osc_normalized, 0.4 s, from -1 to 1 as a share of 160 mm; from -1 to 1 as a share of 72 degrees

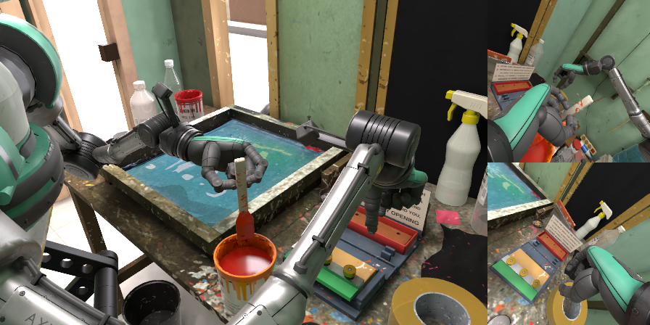R 599 -164 196, -1 1 -100, 78 62 0, 18, tips 15 23 124, 15 70 126, 6 43 74, -10 40 66, -22 39 59. L 400 -93 260, -2 -95 -31, -100 3 -4, 4, tips 17 -33 107, 18 -60 108, 7 -45 62, -10 -43 56, -22 -42 51. Base. Camera 277 -567 597, 22 83 -51, 95 -30 -7

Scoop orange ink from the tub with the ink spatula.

[0.000, 0.000, 0.000, 0.000, 0.000, 0.000, 0.62, 0.000, 0.000, 0.000, 0.000, 0.000, 0.000, 0.000, 0.000, 0.000, 0.000, 0.000, 0.000, 0.000, 0.000, 0.000, 0.000, 0.000, 0.000, 0.000, 0.000, 0.000, 1.00, 0.000, 0.000, 0.000, 0.000, 0.000, 0.000, 0.000, 0.000, 0.000, 0.000, 0.000, 0.000, 0.000, 0.000, 0.000, 0.000, 0.000, 0.000]
